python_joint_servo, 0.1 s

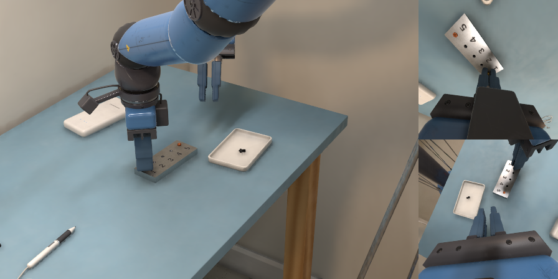R joints 10 34 39 26 -96 48, 533 -193 85, -29 50 -82, 87 50 0, 14. L joints -26 38 28 0 -65 -115, 553 -13 27, 0 0 -100, -63 77 0, 6. Torso joints 816. Camera -119 785 704, 47 -71 -52, -84 -55 -2
right.servo_j([0.168, 0.586, 0.682, 0.459, -1.674, 0.835])
right.gripper.move(0.014)
left.servo_j([-0.450, 0.657, 0.487, 0.001, -1.143, -2.007])
left.gripper.move(0.006)
torso.move(0.816)

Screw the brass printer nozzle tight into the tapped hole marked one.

right.servo_j([0.168, 0.584, 0.685, 0.459, -1.675, 0.836])
left.servo_j([-0.450, 0.656, 0.492, 0.001, -1.147, -2.278])
left.gripper.move(0.021)
